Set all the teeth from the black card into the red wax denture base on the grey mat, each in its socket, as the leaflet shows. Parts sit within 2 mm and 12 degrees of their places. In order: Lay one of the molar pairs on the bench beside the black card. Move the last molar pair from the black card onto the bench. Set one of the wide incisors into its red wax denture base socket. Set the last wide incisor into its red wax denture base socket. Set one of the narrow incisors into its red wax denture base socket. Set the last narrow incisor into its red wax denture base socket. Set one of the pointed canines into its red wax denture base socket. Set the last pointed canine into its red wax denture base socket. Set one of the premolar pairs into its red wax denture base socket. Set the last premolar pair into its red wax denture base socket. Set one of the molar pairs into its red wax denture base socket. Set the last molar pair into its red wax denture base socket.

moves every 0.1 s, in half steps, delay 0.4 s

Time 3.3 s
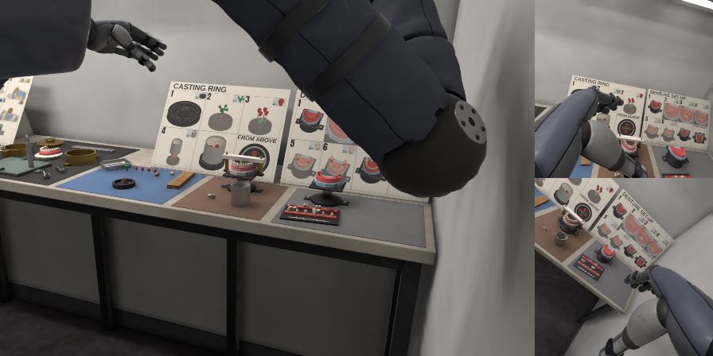C518 R529513421500600500525500597096t515488623i521606624m504606625r487607622l472604602e533522343 L440511484581555519503529404096t515512623i521394624m504394625r487393622l472396602e355542408

hold
Rm500498500
Ri498500500m500481499r500489501l500498501
Ri496500500m500456485r500458494l502476507
Ri495500500m502444462r502436467l506446496
Rm502458456r503448447l507438468
Ri498500500m502481468r502475456l504461454
Rl502488462
Rm500499493
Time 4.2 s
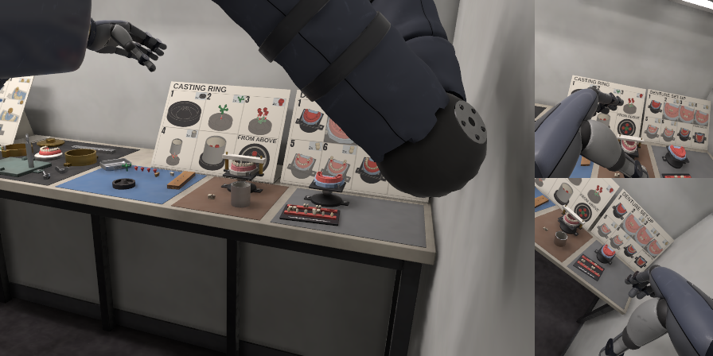C518 R529513421500600500525500597081t515488623i518606624m504562610r488564615l474578609e533522343 L440511484581555519503529404096t515512623i521394624m504394625r487393622l472396602e355542408

Rm500500495r500501495l501501494
R500494500r500500498l500500498 L500494500
R500482500r500500498e500482500 L500482500e500482500
R500470500r500500498e497468499 L500470500e499466498
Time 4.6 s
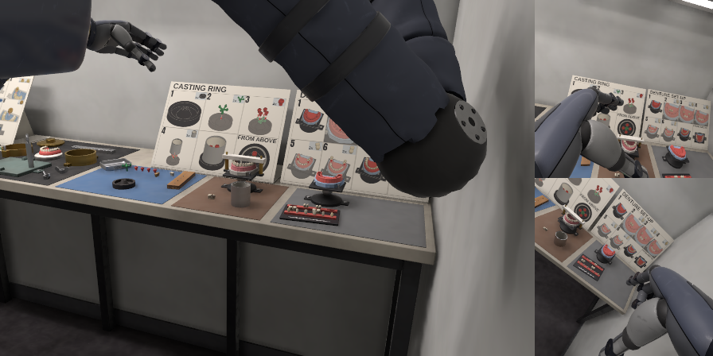C518 R529513421500600500525500597071t515488623i516605624m506543578r490539571l479539562e533522343 L440511484581555519503529404096t515512623i521394624m504394625r487393622l472396602e355542408

R499468498r500500498e497466497 L499468498e498464496
R499478498r500501499e499478498 L499478498e499476498
hold
hold
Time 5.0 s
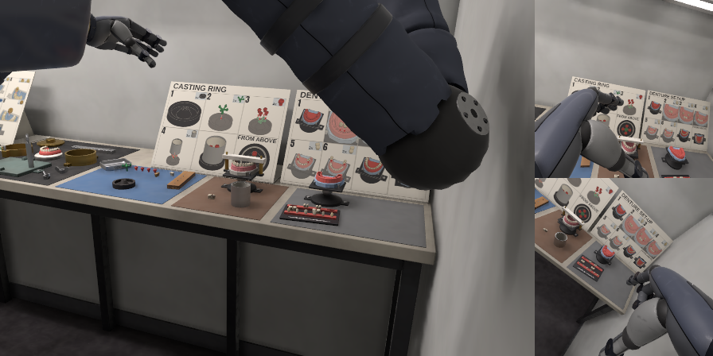C518 R529508421500600500525500597072t515488623i516605624m506544574r490539567l478539560e533518343 L440506485581555519503529404096t515512623i521394624m504394625r487393622l472396602e355538408

hold
Rr500500499
hold
R497500499
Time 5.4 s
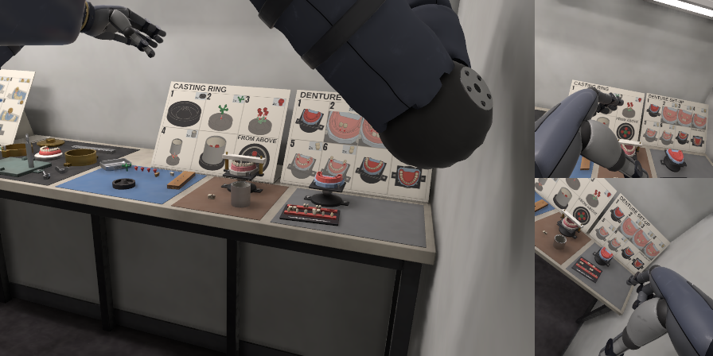C518 R529506420500600500525500597072t515488623i516605624m506544574r490540567l478539560e533515343 L440505484581555519503529404096t515512623i521394624m504394625r487393622l472396602e355535408

R495506504502498504500
R491520510505496511500e485514491
R488534516509496520500e472524482
R483548521513496529500e458534475
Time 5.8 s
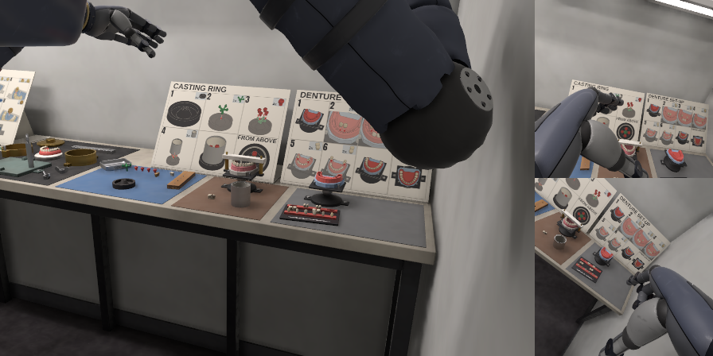C518 R529506421500600500525500597072t515488623i516605624m506544574r490540566l478539560e533515343 L440505484581555519503529404096t515512623i521394624m504394625r487393622l472396602e355535408

R482562523516498537500e444540463
R483574521520502541500e431544454
R488584512525510546500e418544442
R498592501527522547500e407538434
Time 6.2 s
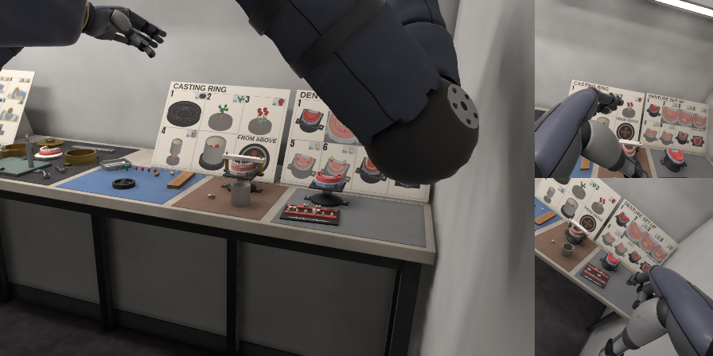C518 R525514424485599506522497597072t515488623i516605624m506544574r490540566l478539560e527521339 L440505485581555519503529404096t515512623i521394624m504394625r487393622l472396602e355535408

R511600486527534545500e398528427
R524608465524544540500e392516425
R535614441519552533500e392504425
R542616418512558527500e395494431
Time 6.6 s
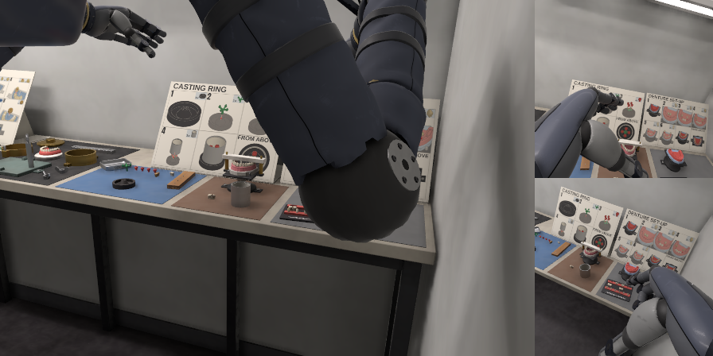C518 R522531428454585525532489594072t515488623i516605624m506544574r490540566l478539560e510530327 L440505485581555519503529404096t515512623i521394624m504394625r487393622l472396602e355535408

R543614400504560520500e401486439
R538606389498558514500e411478448
R528592387493552510500e426476456
R521574399493542505500e441478465
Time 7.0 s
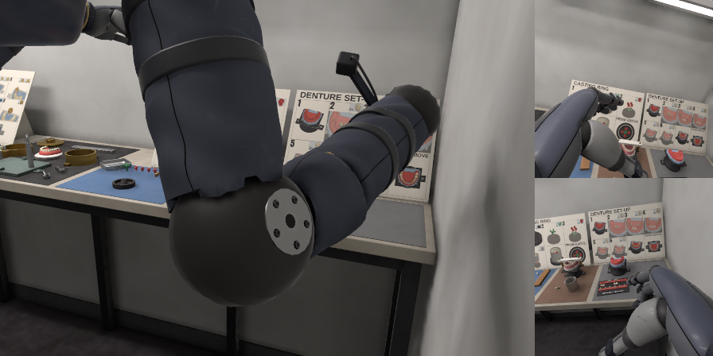C518 R531559414451565558572492569072t515488623i516605624m506544574r490540566l478539560e487531311 L440505484581555519503529404096t515512623i521394624m504394625r487393622l472396602e355535408

R512552423495530502500e457484477
R507530451495518502500e475488489
R503512481
hold
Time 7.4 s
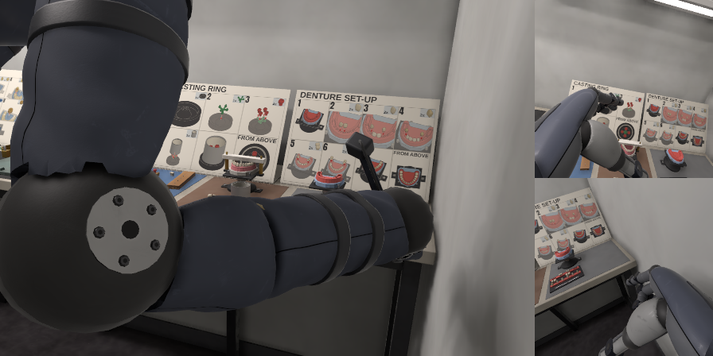C518 R537576393469564570591498542072t515488623i516605624m506544574r490540566l478539560e470526301 L440505484581555519503529404096t515512623i521394624m504394625r487393622l472396602e355535408

hold
hold
hold
hold
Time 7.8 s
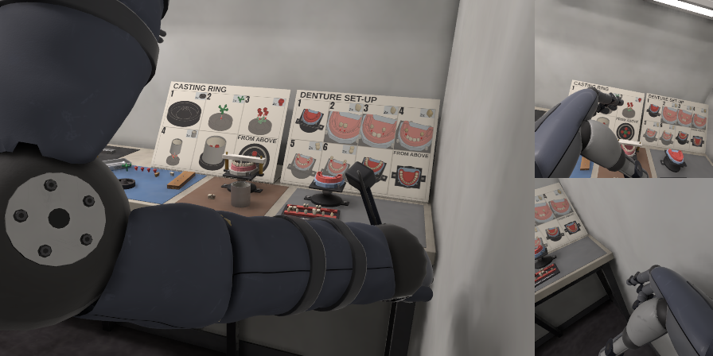C518 R538580387474566571594500534072t515488623i516605624m506544574r490540566l478539560e467524299 L440505484581555519503529404096t515512623i521394624m504394625r487393622l472396602e355535408

B502500503
B508500513
B516500528
L497504508 B524501543
R500502509 B532502555
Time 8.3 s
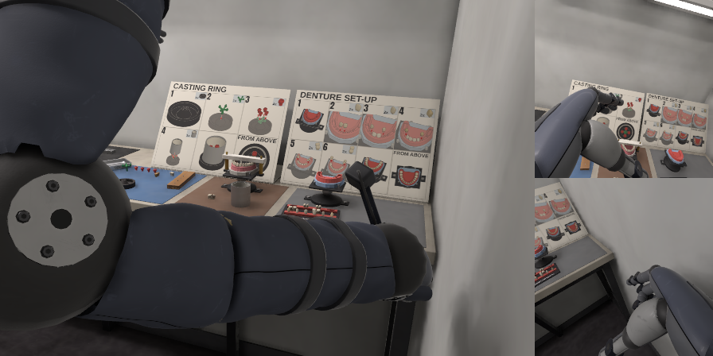C518 R538580387474566571594500535072t515488623i516605624m506544574r490540566l478539560e467524300 L440504485581555519503529404096t515512623i521394624m504394625r487393622l472396602e355535408

B538502563
R498500505 B540502567
L498500501 B541503569
B540503568
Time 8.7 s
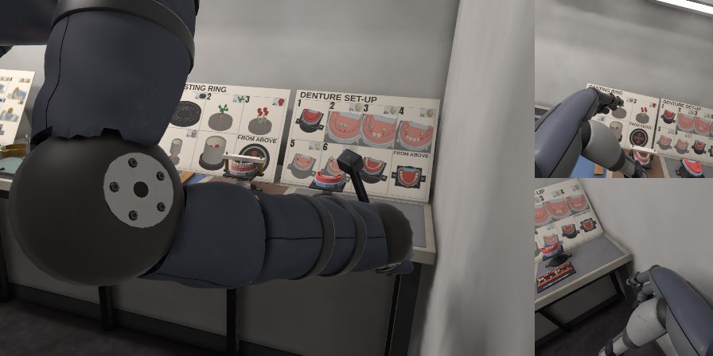C518 R534580412465566567589500546072t515488623i516605624m506544574r490540566l478539560e475524317 L424504496578555529515529406096t515512623i521394624m504394625r487393622l472396602e349535410

L497498497 B537502561
B532502552
B525501542
B516501527
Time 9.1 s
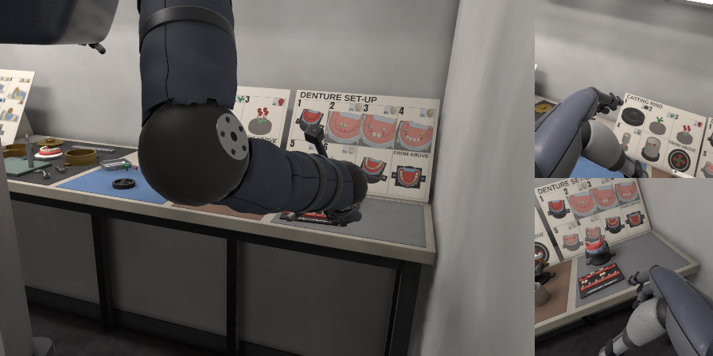C518 R518580459450566557576500566072t515488623i516605624m506544574r490540566l478539560e482525348 L391505515569555547536529411096t515512623i521394624m504394625r487393622l472396602e340535413

R503498492 L506496493 B508500512
R504498489 B505500497
B510500482
L503500501 B518500467
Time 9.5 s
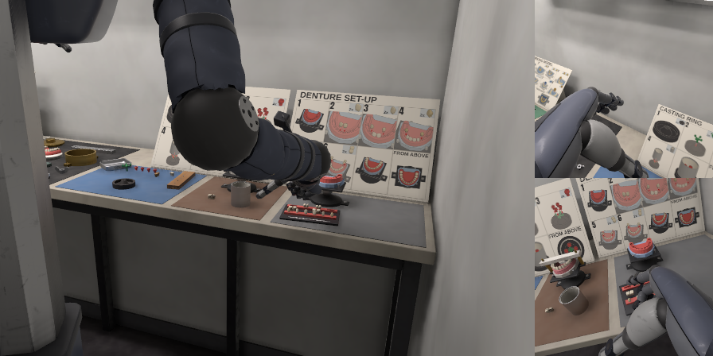C518 R507580479445566551568501573072t515488623i516605624m506544574r490540566l478539560e483525368 L375505522564555553546529416096t515512623i521394624m504394625r487393622l472396602e334535414

B526499453
R500502509 L502506514 B532499441
R502502504 B537498434
B540498430
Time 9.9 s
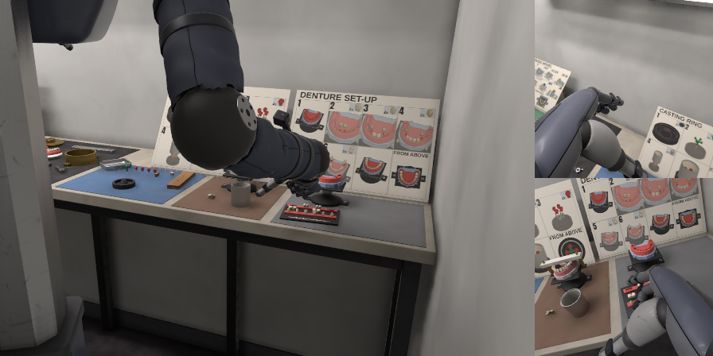C518 R510580477447566554571500570072t515488623i516605624m506544574r490540566l478539560e482524369 L381504525566555551542530414096t515512623i521394624m504394625r487393622l472396602e334535422

R503502497500502500500 B540498429
R502500499 B539498430
B536498435
B532498444
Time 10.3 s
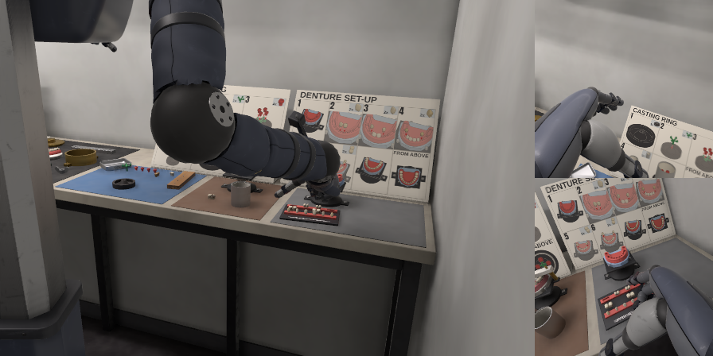C518 R524580474459566563584500555072t515488623i516605624m506544574r490540566l478539560e475524372 L407505547575555537524529407096t515512623i521394624m504394625r487393622l472396602e341535453

B525499455
B517499469
R498498496 L497496493 B509499485
R497498497502498499500 L492496492
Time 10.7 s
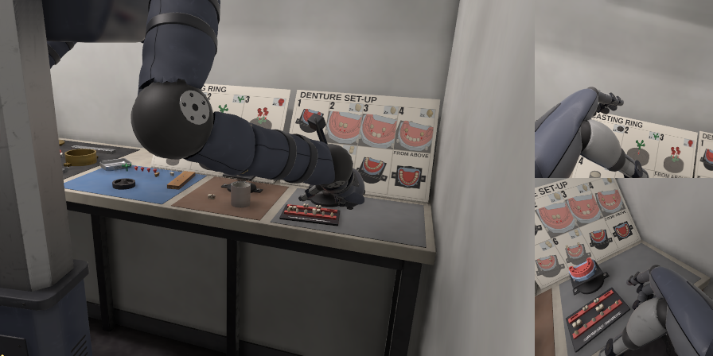C518 R537580467472566570593500537072t515488623i516605624m506544574r490540566l478539560e469524377 L436505562580555522506529404096t515512623i521394624m504394625r487393622l472396602e353535482

L492498497
R497498499500500500500
R501500502
hold
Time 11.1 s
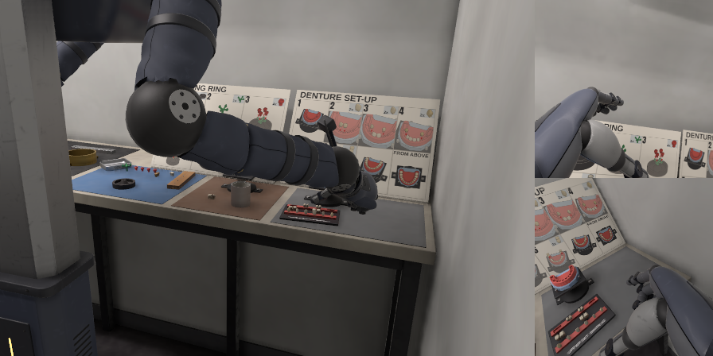C518 R541580464476566571595500532072t515488623i516605624m506544574r490540566l478539560e467524378 L446505564582555517500529404096t515512623i521394624m504394625r487393622l472396602e358535490

hold
hold
hold
Re507496495 B500500500
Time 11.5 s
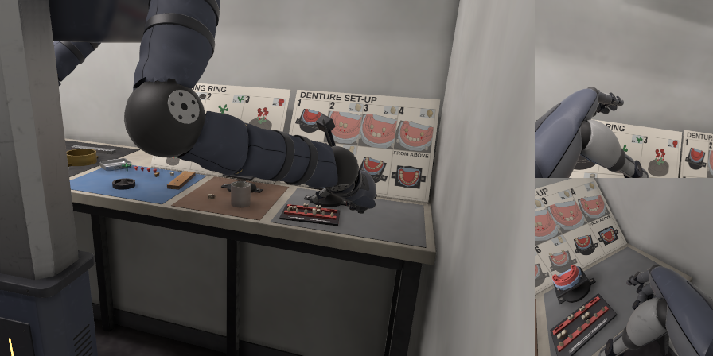C518 R540580464476566571595500532072t515488623i516605624m506544574r490540566l478539560e467524378 L445505564582555517500529404096t515512623i521394624m504394625r487393622l472396602e358535490

Re526482475
Re549468457
Re559460454
Re564458461
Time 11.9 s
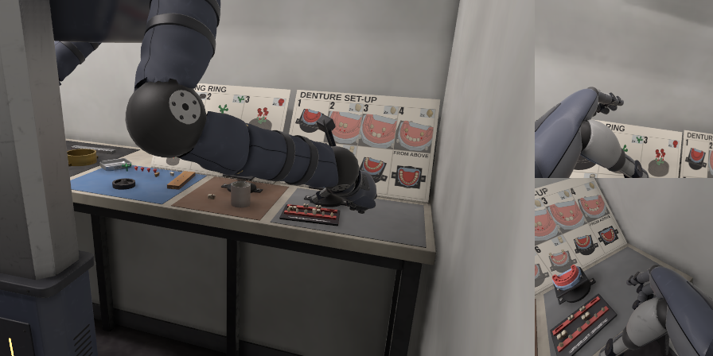C518 R540580464476566571595500532072t515488623i516605624m506544574r490540566l478539560e468524378 L444504564582555517500529404096t515512623i521394624m504394625r487393622l472396602e358535490

Re564458467
Re561462475
R500490509502500499500t500507501i500493501e584450478
R496484519497502499500t500512501i500489501e631422484
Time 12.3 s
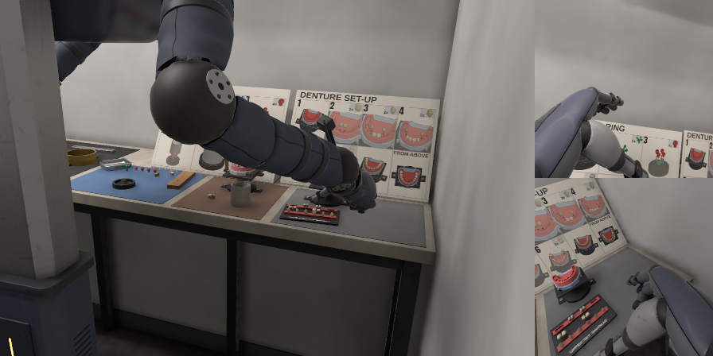C518 R541580464476566571595500532072t515488623i516605624m506544574r490540566l478539560e480516369 L445504564582555517500529404096t515512623i521394624m504394625r487393622l472396602e358535490

R493484523493504499500t500512501i500488501e651414505
R490488531486510498500t500513500i500486500e653424539
R487492539480516494500t500513500i500486500e631450562
R486498537474518492500t500513500i500487500
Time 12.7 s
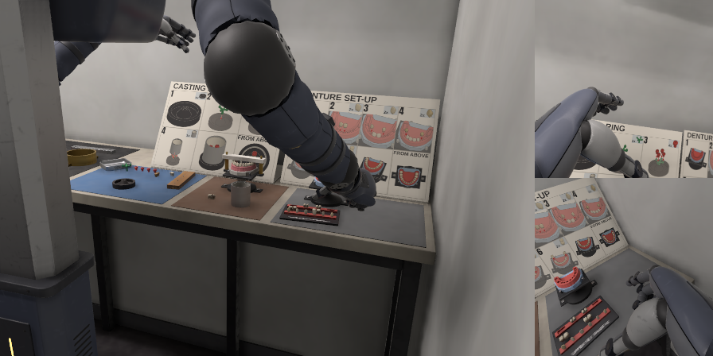C518 R540578467477566571595499532062t515494624i516598625m506544574r490540566l478539560e501503364 L444504564582555517500529404096t515512623i521394624m504394625r487393622l472396602e358535490

R488500536473518492500t500513500i500487500
R490502531473516494500t500511500i500488500
R491504528474516496500t500509500i500490500
R491506530474518496500t500508500i499496500e493554538
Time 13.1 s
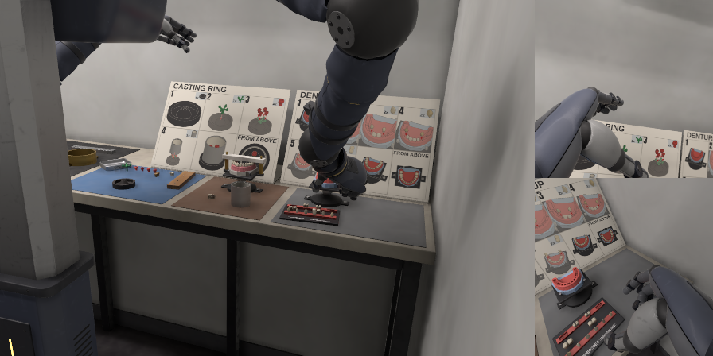C518 R538577474487576563598499522038t515510624i516582625m506544574r490540566l478539560e528493375 L445505564582555517501529404096t515512623i521394624m504394625r487393622l472396602e358535490

R490506533476516495500t500500499i500498500e431596513
R490502531481512497500t501510498i501487497m500500498r500500498l501500498e367624491
R492504517485510500500t500501500i500498500m500500501r500501500l501500500e336618494
R496506506487508499500t501513498i501489497m500500499r500500499l500500499e379578512
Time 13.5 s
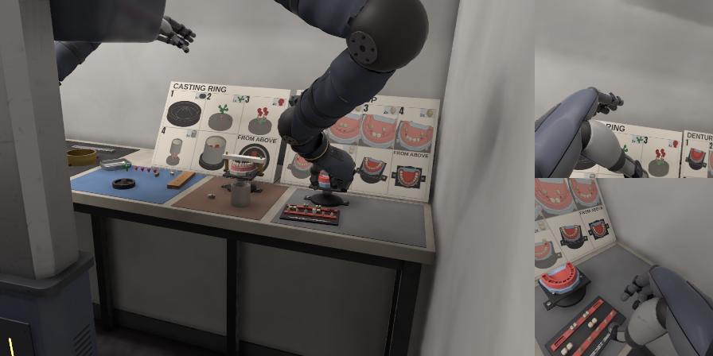C518 R536579481498589546600498507019t515523624i515570625m506543574r490540566l478539560e531501386 L445505564582555517500529404096t515512623i521394624m504394625r487393622l472396602e358535490

R498508505488508497500t499498501i499506501m500500501r500500501l500500501
R500512515484510498500
R499518522478514499500i499507502
R496520526476516500500e476546574
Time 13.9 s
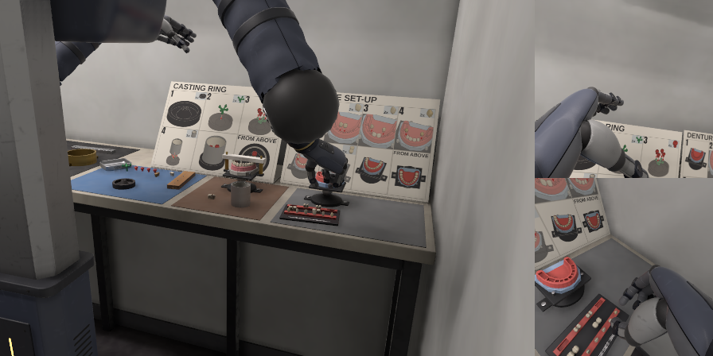C518 R534580483501593536600499500011t516527624i516564624m506543574r490540565l479539559e503524386 L444504564582555517500529404096t515512623i521394624m504394625r487393622l472396602e358535490

R493520525474518501500e459546580
R491524524475518502500e454540584
R494530520475518502500e455532581
R498536514479514503500e468522567
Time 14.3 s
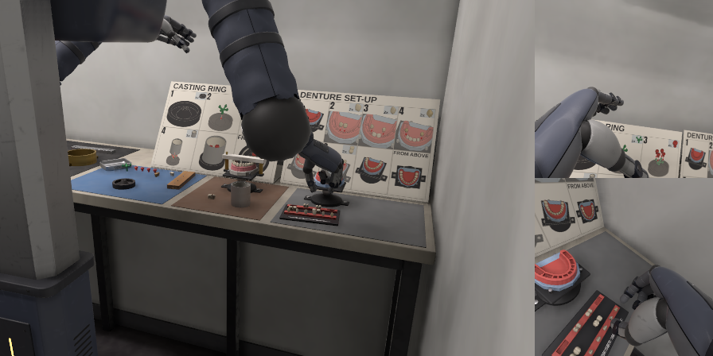C518 R534584487504598521600497491015t515525624i515568625m506543574r490540566l479539559e499532398 L445505564581555517500529404096t515512623i521394624m504394625r487393622l472396602e358535490

R500534511486508502500
R500524504494504501500
R498514501498502501500
hold
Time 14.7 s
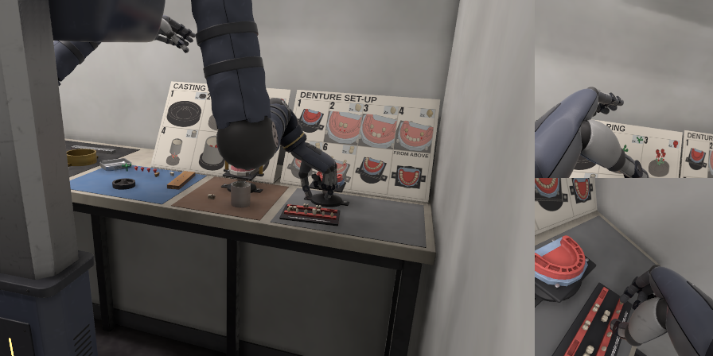C518 R532590491504600503598497479016t515525624i515568625m506543574r490540566l479539559e490539415 L444505564582555517501529404096t515512623i521394624m504394625r487393622l472396602e358535490

hold
hold
hold
R501510502
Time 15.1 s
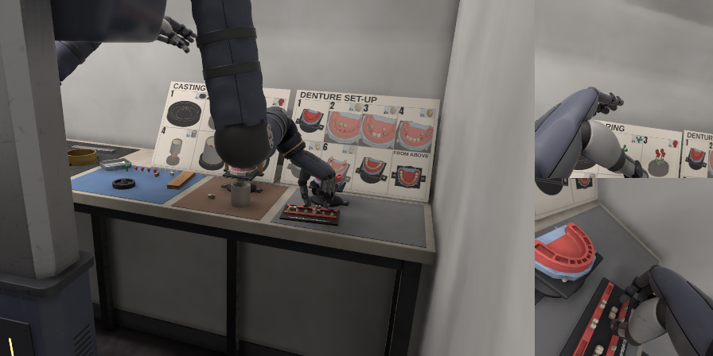C518 R533594491503600499597497477016t515525624i515568625m506543574r490540566l479539559e489539418 L445505564582555517500529404096t515512623i521394624m504394625r487393622l472396602e358535490

R501518502
R498516501
R498510501
R500506500
